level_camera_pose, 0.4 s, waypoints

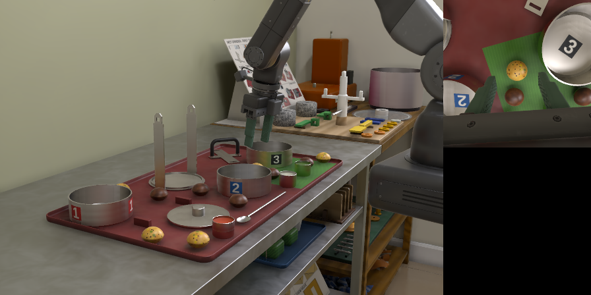R 90 311 1331, -13 99 11, 65 0 76, 58. Base. Camera 406, 0 24 97, 100 0 0
R522578583487599511565500576058 B500500500

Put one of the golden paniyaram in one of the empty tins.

R522596582487599511565500576058
